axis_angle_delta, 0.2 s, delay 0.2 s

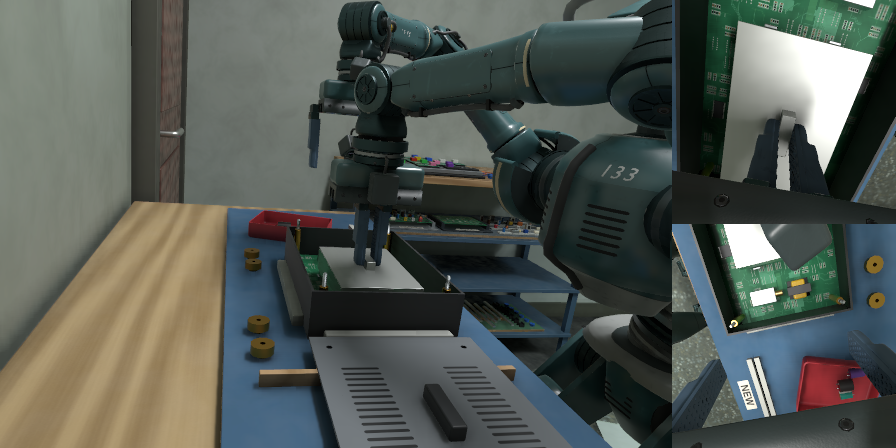R 453 -121 177, 0 7 -100, 100 0 0, 110. L 459 44 78, -1 1 -100, -100 1 1, 11. Base. Camera 648 643 272, -22 -94 -24, -97 20 10

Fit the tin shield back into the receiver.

right position: 0.0 0.0 0.0; rotation: 0.20 -0.49 0.85 0.1
left position: 0.0 0.0 -0.4; gripper: 0.0
base: 0.0 0.0 0.0
